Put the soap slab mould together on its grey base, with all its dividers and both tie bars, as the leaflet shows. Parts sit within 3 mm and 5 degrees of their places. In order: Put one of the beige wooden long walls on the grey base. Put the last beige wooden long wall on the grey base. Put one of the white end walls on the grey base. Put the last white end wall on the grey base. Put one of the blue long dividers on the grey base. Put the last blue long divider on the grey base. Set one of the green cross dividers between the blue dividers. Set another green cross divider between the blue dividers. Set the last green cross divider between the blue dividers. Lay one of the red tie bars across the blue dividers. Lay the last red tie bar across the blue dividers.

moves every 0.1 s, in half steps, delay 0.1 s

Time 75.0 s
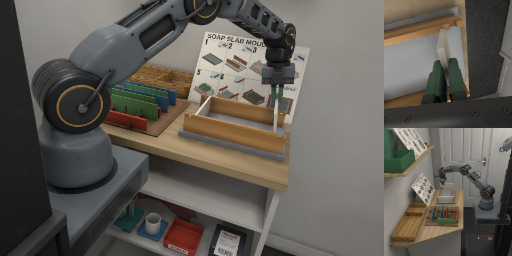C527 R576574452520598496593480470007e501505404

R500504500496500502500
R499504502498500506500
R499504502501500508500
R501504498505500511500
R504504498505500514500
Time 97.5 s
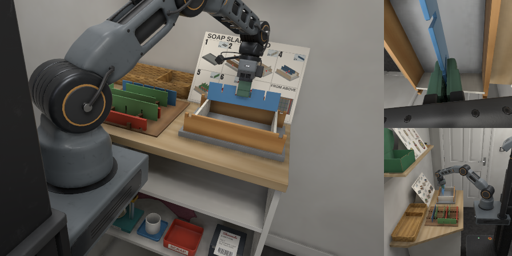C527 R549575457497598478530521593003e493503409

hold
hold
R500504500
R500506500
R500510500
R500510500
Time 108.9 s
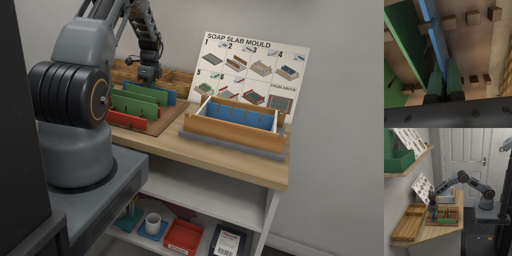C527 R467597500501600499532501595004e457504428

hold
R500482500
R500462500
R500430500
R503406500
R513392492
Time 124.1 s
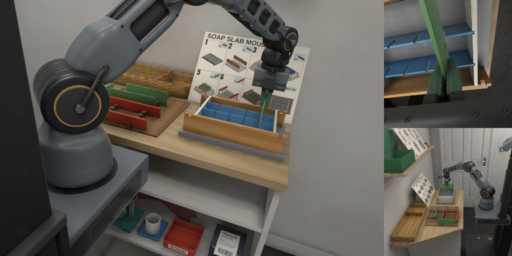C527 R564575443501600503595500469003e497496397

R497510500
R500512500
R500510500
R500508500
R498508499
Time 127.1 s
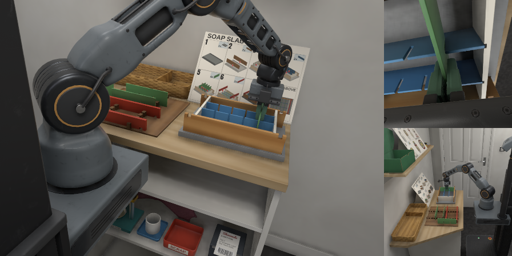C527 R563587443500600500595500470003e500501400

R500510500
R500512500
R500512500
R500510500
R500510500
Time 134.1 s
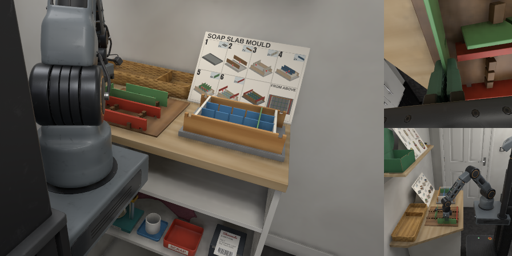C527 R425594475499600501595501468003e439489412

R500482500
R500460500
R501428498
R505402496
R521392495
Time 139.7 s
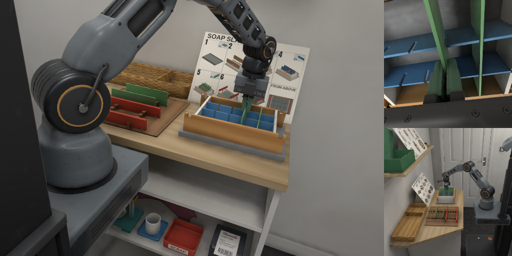C527 R552583446500600500595500469003e493494399

R502504497
R504504495
R505504494
R502502497
R499502502
R498504503
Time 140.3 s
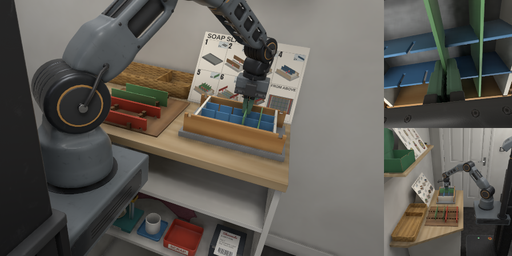C527 R552583446500600501595501470003e493494399

R499506502
R500508500
R502510501
R502512501
R500512500
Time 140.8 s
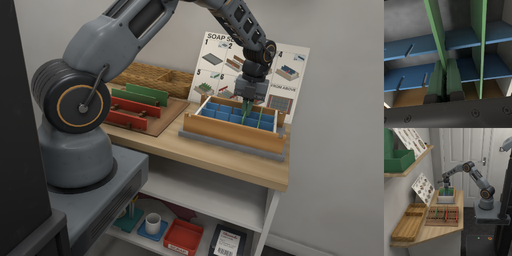C527 R552585446500600501595500469003e493495400

R500510500
R500510500
R500510500
R500510500
R500510500
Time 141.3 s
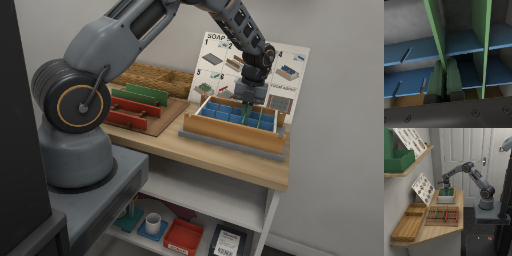C527 R552589446500600501595500469003e494496400

R500510500
R500506500
hold
hold
R500502500500500500514
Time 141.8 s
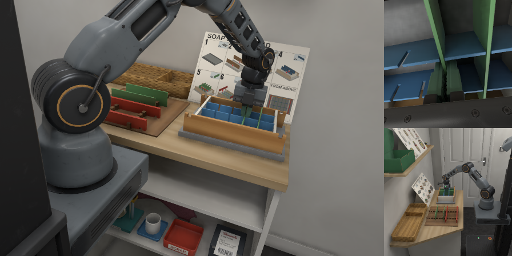C527 R552590446500600500595500469003e495497401

R500502500500500500510
hold
hold
hold
hold
hold
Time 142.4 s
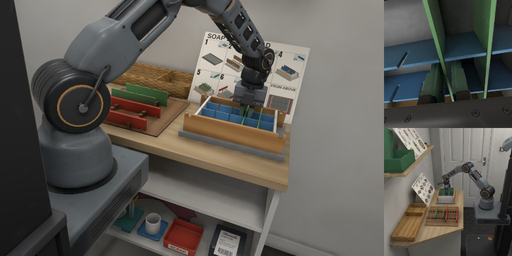C527 R552590446500600500595500469013e495497401

hold
R499482502
R496460502
R486432505500494500500
R470416510500484500500
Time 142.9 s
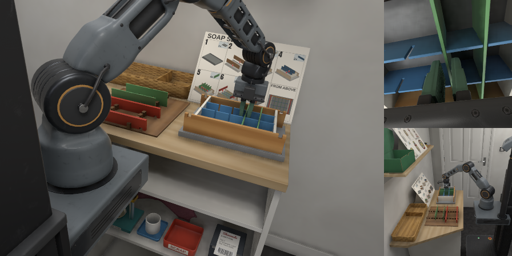C527 R551585446500600500595500470013e494496400

R435436522500468500500
R400474532500454500500
R381496537499446502500
R380502536499444502500
R380504536500444500500
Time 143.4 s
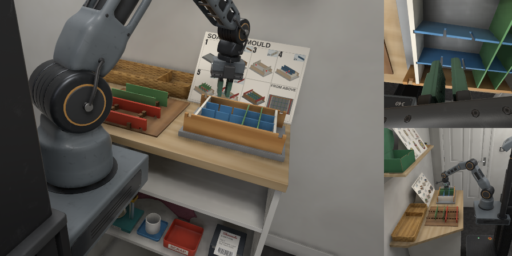C527 R529574454500600500600500507013e480486398

R380504536500446500500
R379504538499444502500
R379504538499444502500
R381506537500444500500
R383504536500446500500
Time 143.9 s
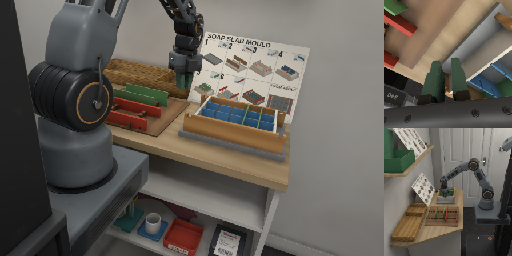C527 R500575463500600499586500551013e466481398

R383504536500446503500
R383506536500444503500
R385508535500446500500
R392506533500450500500
R420504526499462502500
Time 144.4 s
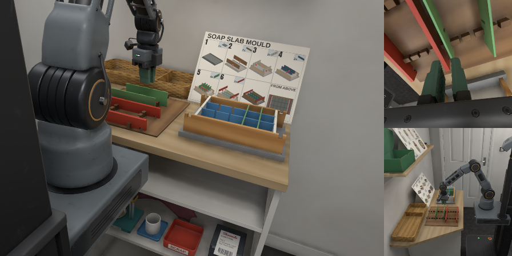C527 R466576473501600499546500589013e456481402

R449502515500476503500
R477502508502488501500
R492500504
R499500502
hold
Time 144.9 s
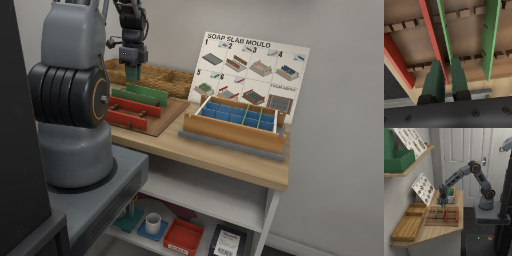C527 R456577476501600500531500595013e452482404

R500502500
R500514500
R502530501
R500548503
R499560502
R499562502
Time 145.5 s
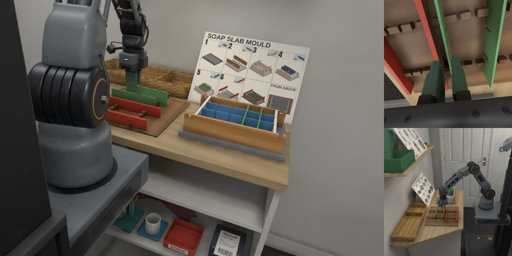C527 R456583476500600500532500595013e452484407

R500556500
R500542500
R500530500
R500514500
hold
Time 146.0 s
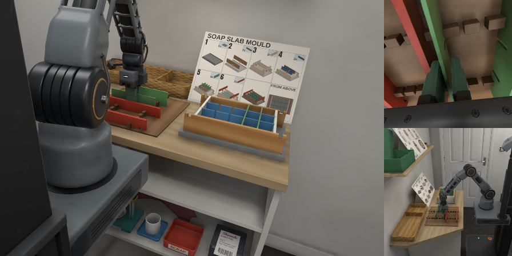C527 R456595476500600500532500595013e452489414

hold
R500500500500500500487
hold
hold
hold
hold
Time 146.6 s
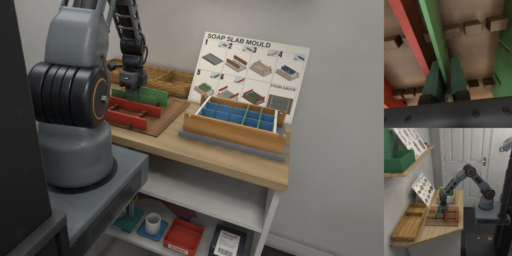C527 R456597476500600500532500595007e452489414

hold
hold
hold
R502482501
R502460501
R500426500
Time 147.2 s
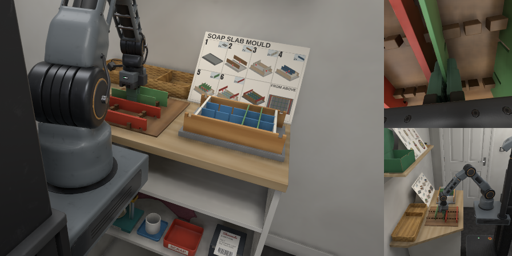C527 R456595476500600500532500595003e452489414

R502402497500502500500
R517392493500510500500
R539400487500522500500
R574436477500538500500
R602474468499552502500
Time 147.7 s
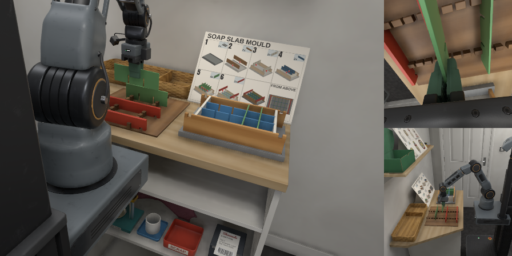C527 R460571475500600500539500592003e453480401

R617496464500562503500
R619500465502562501500
R617498464500562500500
R620498464500562500500
R619500465501562498500
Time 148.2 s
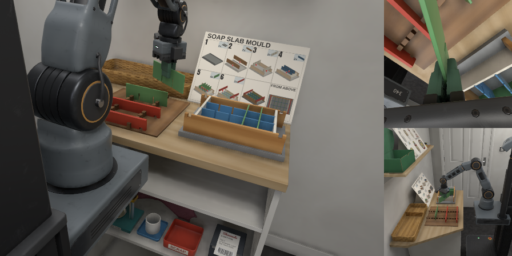C527 R489568466498600501581501559003e462479395

R617500464501562498500
R617502464500562500500
R617502464500562500500
R611504467501558498500
R603506471501554498500
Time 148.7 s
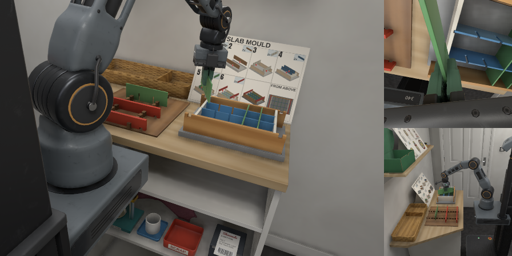C527 R521567456499600502600501505003e473482395

R586520476501544498500
R566532481500534500500
R534534490500518500500
R511528498
R500516500
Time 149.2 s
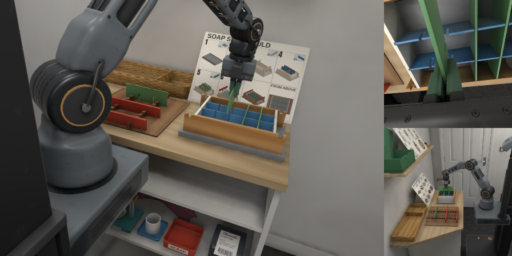C527 R541573450500600503595501470003e484487397

hold
hold
hold
hold
R500504500
R500508500
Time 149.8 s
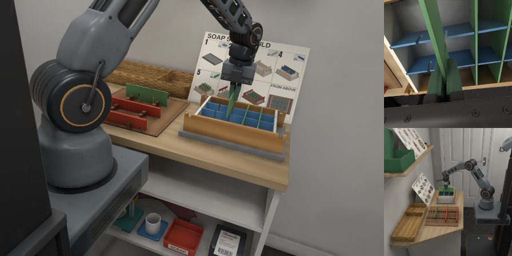C527 R541575450500600503595501470003e484488397

R500512500
R500512500
R498510499
R498508499
R500508497
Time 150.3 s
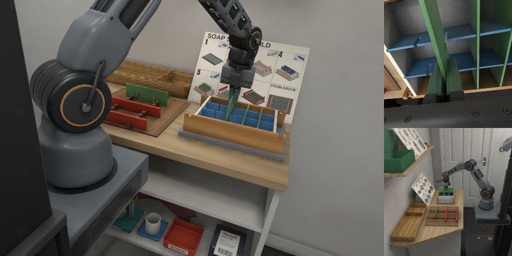C527 R541578450500600503595501470003e485488398

R502506497
R502504497
R502504497498502499500
R501508498
R499510502497500500500
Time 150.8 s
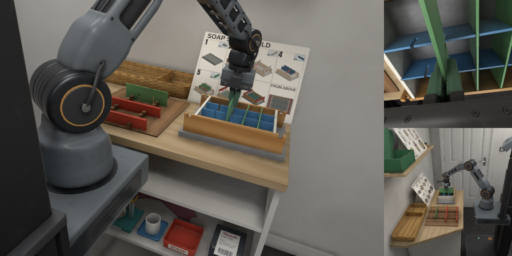C527 R541580449500600503595500469003e486489398

R498510503496498502500
R499510504496500502500
R500512503497500500500
R500512500
R499510502
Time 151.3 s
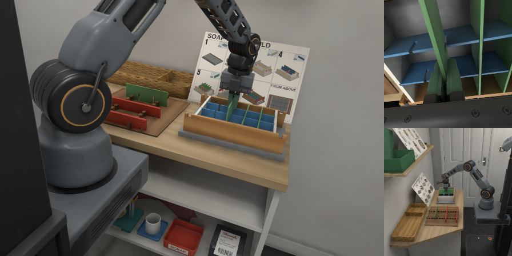C527 R541583450499600500595500470003e487491400

R499510502
R499510502
R499510502
R498510503
R499508502
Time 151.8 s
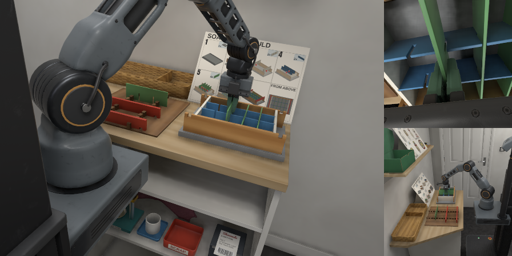C527 R541585450500600500595500469003e488492401

hold
R502504497
R504504495
R505504494
hold
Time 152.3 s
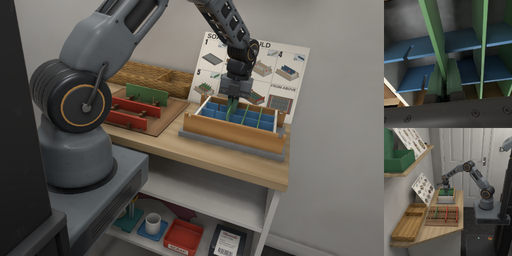C527 R541586450500600500595500469003e488492401

R498500499
R496502502
R498506503
R502508501
R503510500
